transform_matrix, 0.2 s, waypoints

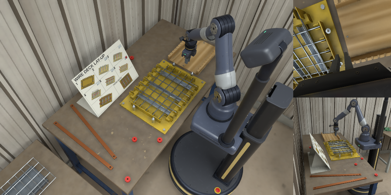R 424 -216 952, 0 1 -100, 0 -100 -1, 16. Base. Camera -86 917 2220, 35 -46 -81, -80 -60 0
matrix: 1.000 0.003 -0.004 0.424 0.003 -1.000 0.009 -0.216 -0.004 -0.009 -1.000 0.952; gripper: 0.016
base: 0.000 0.000 0.000

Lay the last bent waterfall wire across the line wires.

matrix: 1.000 0.014 0.003 0.431 0.014 -1.000 0.002 -0.336 0.003 -0.002 -1.000 0.951
